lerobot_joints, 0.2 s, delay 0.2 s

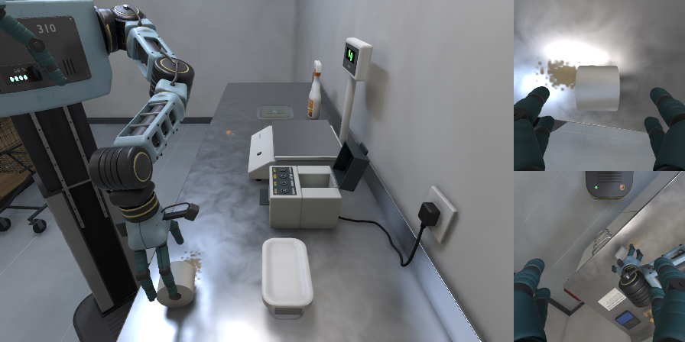R joints 123 30 -95 92 119 -100 -27, 443 -95 1348, 0 0 -100, 0 100 0, 112, tips 19 -66 131, 19 66 131, -19 66 131, -19 -66 131. L joints 69 0 -81 50 -119 84 14, 559 17 1003, 7 10 -99, 81 -59 0, 106, tips 19 61 131, 19 -61 132, -19 -61 132, -19 61 131. Torso joints 880. Camera 953 -109 1440, -62 58 -52, 69 72 -1
{"right_j1.pos": 122.7, "right_j2.pos": 29.9, "right_j3.pos": -94.9, "right_j4.pos": 91.9, "right_j5.pos": 118.7, "right_j6.pos": -100.4, "right_j7.pos": -26.6, "right_grip.pos": 100, "right_thumb_x.pos": 18.6, "right_thumb_y.pos": -65.9, "right_thumb_z.pos": 131.2, "right_index_x.pos": 18.6, "right_index_y.pos": 65.7, "right_index_z.pos": 131.2, "right_middle_x.pos": -18.6, "right_middle_y.pos": 65.7, "right_middle_z.pos": 131.2, "right_ring_x.pos": -18.6, "right_ring_y.pos": -65.7, "right_ring_z.pos": 131.2, "left_j1.pos": 68.6, "left_j2.pos": 0.0, "left_j3.pos": -81.4, "left_j4.pos": 50.1, "left_j5.pos": -118.6, "left_j6.pos": 84.4, "left_j7.pos": 14.4, "left_grip.pos": 95, "left_thumb_x.pos": 18.6, "left_thumb_y.pos": 61.3, "left_thumb_z.pos": 130.9, "left_index_x.pos": 18.6, "left_index_y.pos": -60.7, "left_index_z.pos": 131.5, "left_middle_x.pos": -18.6, "left_middle_y.pos": -60.7, "left_middle_z.pos": 131.5, "left_ring_x.pos": -18.6, "left_ring_y.pos": 60.9, "left_ring_z.pos": 131.2, "t1.pos": 880.1}

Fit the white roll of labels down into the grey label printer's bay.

{"right_j1.pos": 122.7, "right_j2.pos": 29.9, "right_j3.pos": -94.9, "right_j4.pos": 91.9, "right_j5.pos": 118.7, "right_j6.pos": -100.4, "right_j7.pos": -26.6, "right_grip.pos": 100, "right_thumb_x.pos": 18.6, "right_thumb_y.pos": -65.8, "right_thumb_z.pos": 131.2, "right_index_x.pos": 18.6, "right_index_y.pos": 65.7, "right_index_z.pos": 131.2, "right_middle_x.pos": -18.6, "right_middle_y.pos": 65.7, "right_middle_z.pos": 131.2, "right_ring_x.pos": -18.6, "right_ring_y.pos": -65.7, "right_ring_z.pos": 131.2, "left_j1.pos": 66.5, "left_j2.pos": -1.3, "left_j3.pos": -82.8, "left_j4.pos": 46.1, "left_j5.pos": -119.7, "left_j6.pos": 80.6, "left_j7.pos": 13.0, "left_grip.pos": 70, "left_thumb_x.pos": 18.6, "left_thumb_y.pos": 43.8, "left_thumb_z.pos": 131.1, "left_index_x.pos": 18.6, "left_index_y.pos": -46.7, "left_index_z.pos": 131.7, "left_middle_x.pos": -18.6, "left_middle_y.pos": -46.7, "left_middle_z.pos": 131.7, "left_ring_x.pos": -18.6, "left_ring_y.pos": 45.3, "left_ring_z.pos": 131.4, "t1.pos": 880.1}
